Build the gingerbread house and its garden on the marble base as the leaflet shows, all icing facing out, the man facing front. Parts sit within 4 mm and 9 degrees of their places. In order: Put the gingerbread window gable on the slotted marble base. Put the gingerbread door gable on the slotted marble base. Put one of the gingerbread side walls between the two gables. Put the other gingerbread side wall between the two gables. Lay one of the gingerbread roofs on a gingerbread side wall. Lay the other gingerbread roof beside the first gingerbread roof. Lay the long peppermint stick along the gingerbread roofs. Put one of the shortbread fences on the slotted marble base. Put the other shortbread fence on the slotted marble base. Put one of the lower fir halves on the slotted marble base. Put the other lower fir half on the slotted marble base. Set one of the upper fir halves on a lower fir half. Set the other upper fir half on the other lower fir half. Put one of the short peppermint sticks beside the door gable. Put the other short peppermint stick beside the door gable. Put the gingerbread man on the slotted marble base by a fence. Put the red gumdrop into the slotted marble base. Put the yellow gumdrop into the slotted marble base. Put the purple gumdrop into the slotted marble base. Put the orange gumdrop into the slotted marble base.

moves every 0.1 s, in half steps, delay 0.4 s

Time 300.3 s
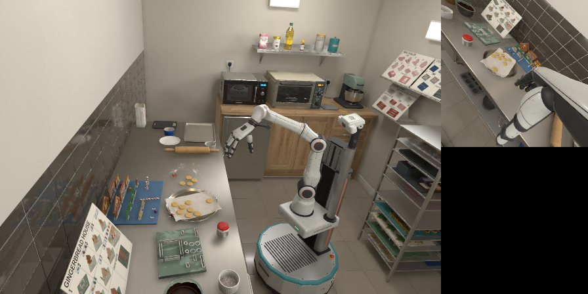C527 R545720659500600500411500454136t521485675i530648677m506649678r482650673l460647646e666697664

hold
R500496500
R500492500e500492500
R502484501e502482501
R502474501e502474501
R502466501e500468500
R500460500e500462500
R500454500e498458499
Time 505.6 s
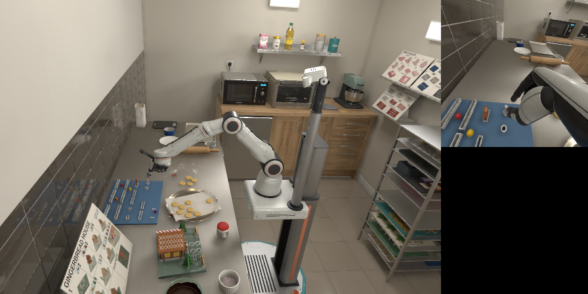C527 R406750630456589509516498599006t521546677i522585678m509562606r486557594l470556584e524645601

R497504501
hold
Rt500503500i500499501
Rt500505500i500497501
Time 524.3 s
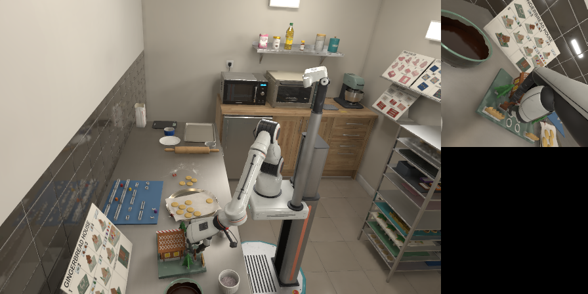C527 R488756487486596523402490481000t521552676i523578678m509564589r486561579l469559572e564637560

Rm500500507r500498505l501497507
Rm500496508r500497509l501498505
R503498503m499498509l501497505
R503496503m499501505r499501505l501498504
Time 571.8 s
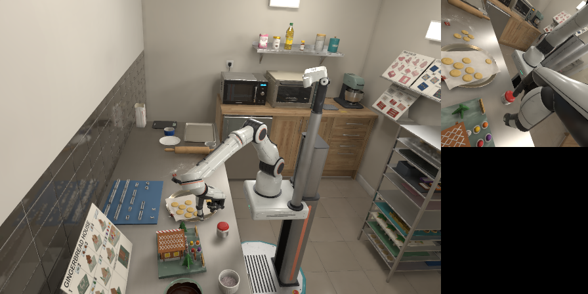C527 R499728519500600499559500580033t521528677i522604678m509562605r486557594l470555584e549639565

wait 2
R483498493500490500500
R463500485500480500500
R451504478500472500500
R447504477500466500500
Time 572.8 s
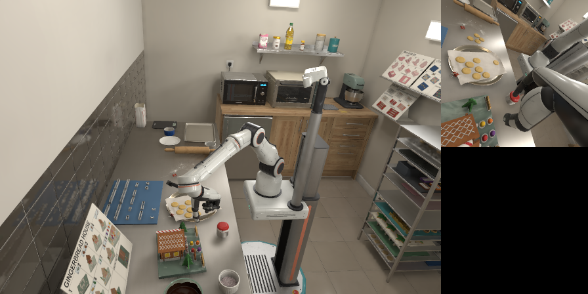C527 R492729516501600500549500587033t521528677i522604678m509562605r486557594l470555584e546644561

R475498488499462504500
R478498489499460504500
R482496491499462502500
R484498491499462502500
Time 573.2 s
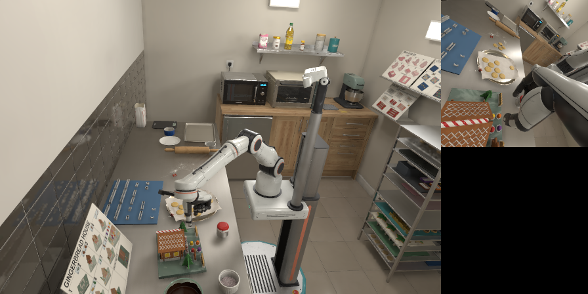C527 R482730511502600500523499597033t521528677i522604678m509562605r486557594l470555584e544650556

R485498494499462502500
R487496495497462501500
R490496494497462501500
R493496495499462504500
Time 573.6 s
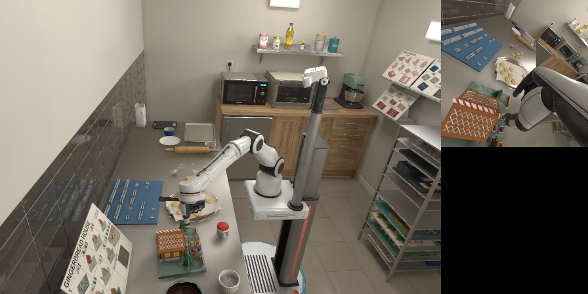C527 R477730508502600501491499600033t521528677i522604678m509562605r486557594l470555584e547648556

R495496496499462504500
R495496496499462502500
R493496497499462502500
R493496497497464501500
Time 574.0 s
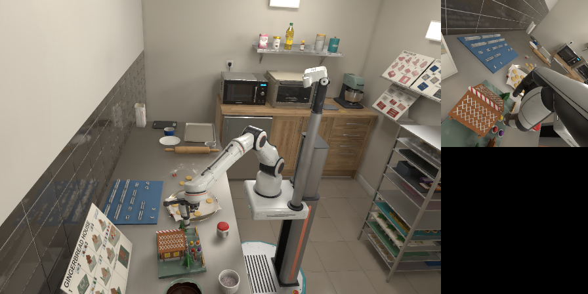C527 R473730507502600501463500593033t521528677i522604678m509562605r486557594l470555584e551643559

R493496497497464501500
R491496496499462502500
R491496496499462502500
R491496496498464499500
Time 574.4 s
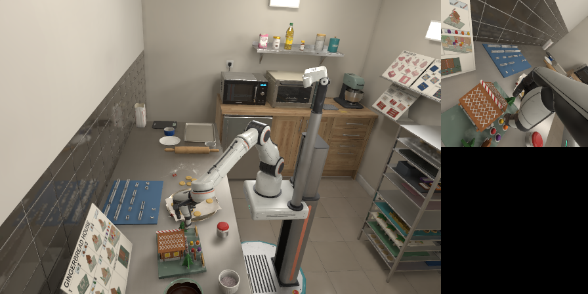C527 R472730505501600501440499580033t521528677i522604678m509562605r486557594l470555584e554639562

R489496496497464501500
R489498496497464501500t500498500i500502500
R490498494499462502500t500492500i500508500
R487498495499462502500t500487500i500513500
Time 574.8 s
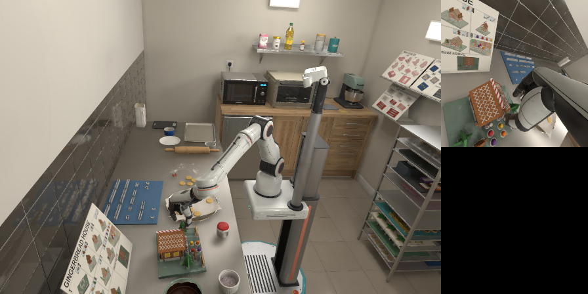C527 R469730504500600501420500560033t521528677i522604678m509562605r486557594l470555584e557635567

R487498495497464501500t500483500i500517500
R485498494497462501500t500482500i500517500
R485496494497462501500t500482500i500517500
R483498493497462501500t500482500i500517500
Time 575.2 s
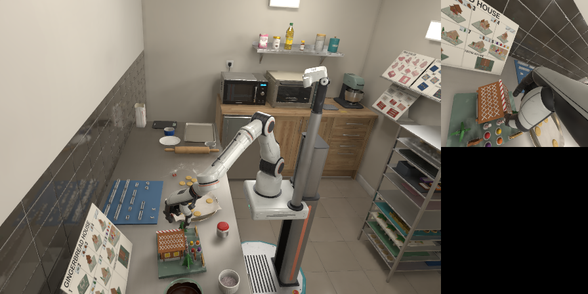C527 R466730502500600502405500532040t521524677i522609678m509562605r486557594l470555584e559631573

R483500493497464501500t500485500i500511501
R483498493497464501500t500490499i500506500
R485496494498470499500i500505499
R488498497498478499500i500504499
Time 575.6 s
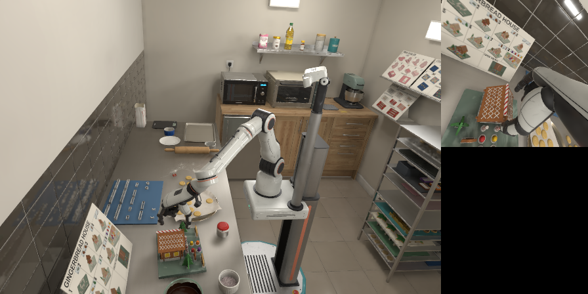C527 R463730500500600502400500507069t521505677i522629678m509562605r486557594l470555584e559630576

R494498500497490501500
R499496502497498501500
R501496503
hold
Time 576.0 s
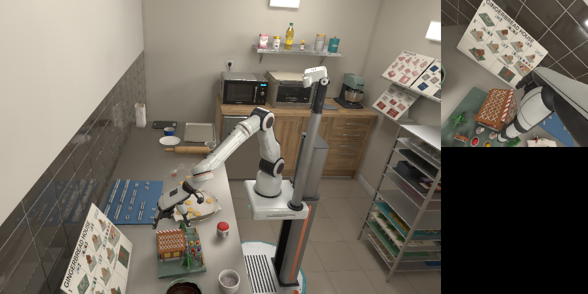C527 R459731498500600502402500481091t521489676i521641678m509562605r486557594l470555584e558629578

R501500503
R503510503498500499500
R506522502
R509520504
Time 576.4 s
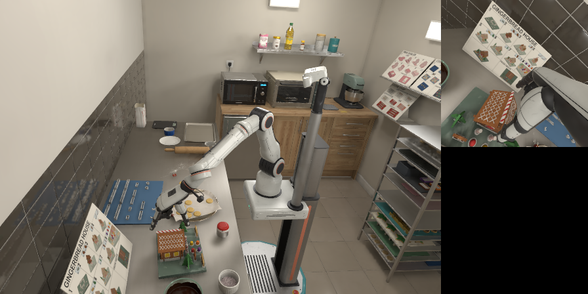C527 R458731498500600501403500476093t521489676i521644678m509562605r486557594l470555584e557629579

R514508503
R515500506
R513498505
R511498504
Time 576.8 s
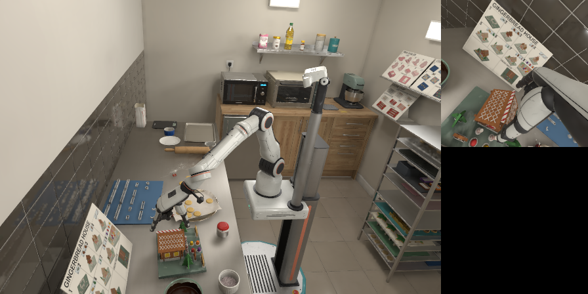C527 R459733498500600500403500476093t521489676i521644678m509562605r486557594l470555584e557630579

R511498504
R509498504
hold
hold
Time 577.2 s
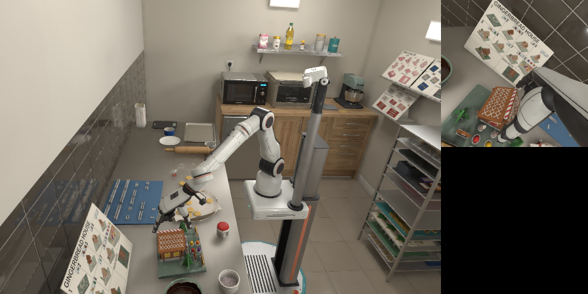C527 R461735498500600500403500476093t521489676i521644678m509562605r486557594l470555584e558629579

hold
hold
hold
R502496501
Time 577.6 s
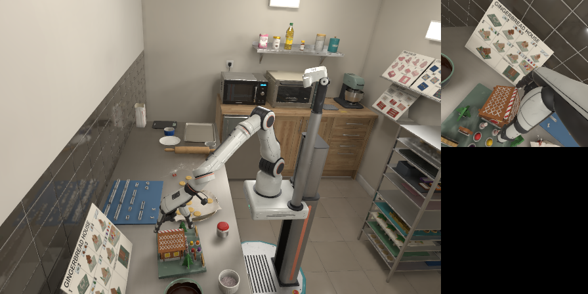C527 R463735499500600500403500476093t521489676i521644678m509562605r486557594l470555584e559628580

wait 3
R505498504
R507498505
hold
hold
R502498501
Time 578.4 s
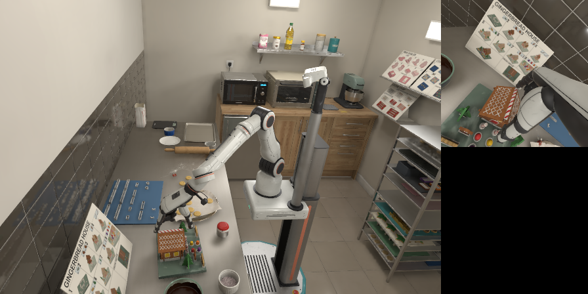C527 R463735498500600500403500476093t521489676i521644678m509562605r486557594l470555584e559628580

hold
hold
hold
R497484501
R493466501
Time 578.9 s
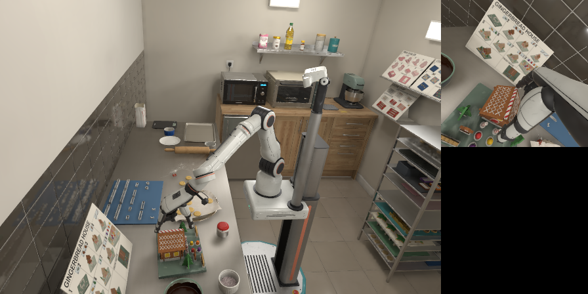C527 R463735498500600500403500476093t521489676i521644678m509562605r486557594l470555584e559628580

R498442506
R513432512
R538442530
R561468548
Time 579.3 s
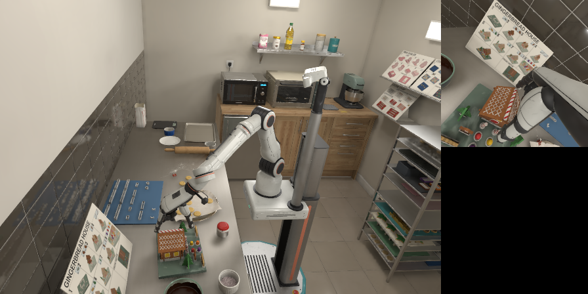C527 R463733498500600500403500476093t521489676i521644678m509562605r486557594l470555584e559628580

R575486560
R580494564
R585498568
R585500568
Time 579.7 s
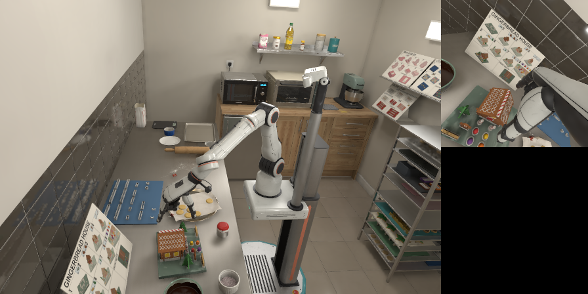C527 R467721503500600500403500476093t521489676i521644678m509562605r486557594l470555584e565625585

R585500568
R581500567
R566500555
R548500541
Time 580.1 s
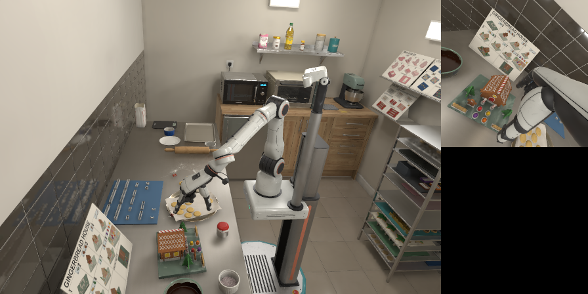C527 R485719516499600499403499476093t521489676i521644678m509562605r486557594l470555584e579620600

R525502523
hold
hold
hold
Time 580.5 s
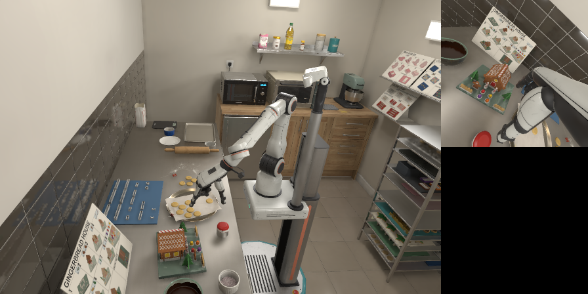C527 R500719528499600499403498476093t521489676i521644678m509562605r486557594l470555584e592620616

hold
hold
hold
hold
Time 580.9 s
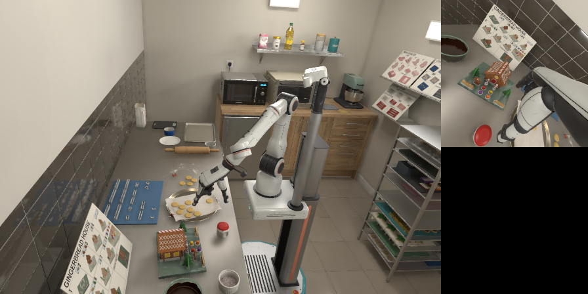C527 R502719530500600500403500476093t521489676i521644678m509562605r486557594l470555584e595620619

hold
hold
hold
hold
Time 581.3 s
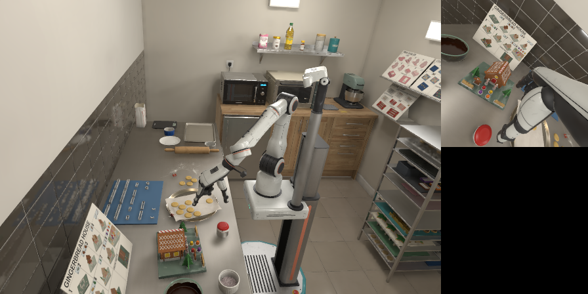C527 R502720530500600500403500476093t521489676i521644678m509562605r486557594l470555584e594620618

hold
hold
hold
hold
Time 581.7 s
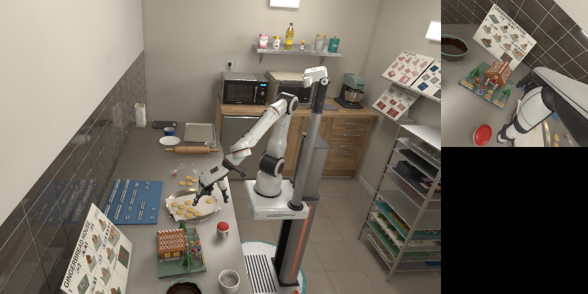C527 R502720530500600500403500476093t521489676i521644678m509562605r486557594l470555584e594620618

done
